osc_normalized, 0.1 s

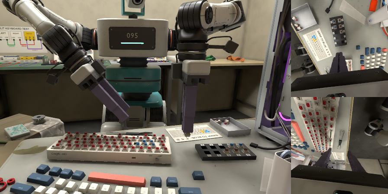R 500 -8 77, -1 65 -76, -100 -2 0, 67. L 585 161 68, 4 0 -100, 100 0 4, 3. Base. Camera 1025 47 270, -96 2 -27, 1 100 1

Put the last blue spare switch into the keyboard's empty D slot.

[-0.006, -0.051, 0.040, -0.002, 0.005, -0.001, -0.26, 0.000, -0.126, 0.006, 0.002, -0.015, -0.013, 1.00, 0.000, 0.000, 0.000]
